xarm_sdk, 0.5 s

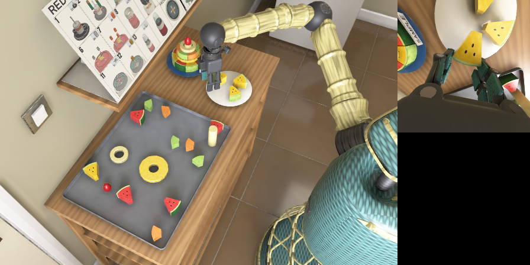R 638 -369 944, -1 0 -100, -54 84 0, 51. Camera 481 569 2036, 11 -53 -84, -97 -22 1
arm.set_servo_cartesian([637.8, -368.6, 943.6, 179.8, -0.3, -147.1])
arm.set_gripper_position(388)

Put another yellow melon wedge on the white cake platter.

arm.set_servo_cartesian([637.5, -368.2, 937.6, 180.2, -0.5, -147.7])
arm.set_gripper_position(359)
